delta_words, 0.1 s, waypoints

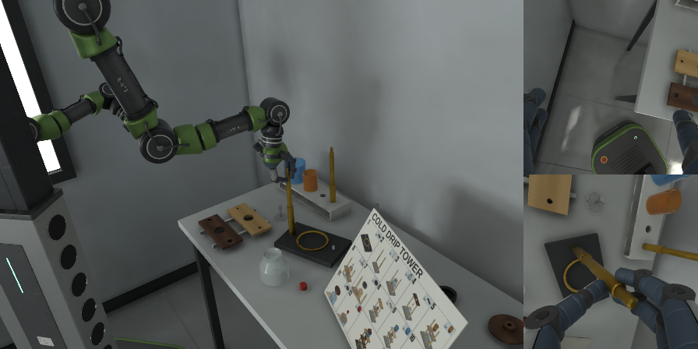R 10 718 1268, 28 90 32, 59 -43 69, 5, tips 0 -12 145, 12 13 146, -12 8 146. L -477 692 1553, 35 91 21, 64 -7 -76, 126, tips 0 75 145, 12 -74 147, -12 -74 147. Base. Camera 1690, -5 48 87, 100 10 0

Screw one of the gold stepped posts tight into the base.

R left 4 up 1 away 4 cw 37 close 5t500513494i500490496m500494497 L away 1 tipaway 0 B500500500
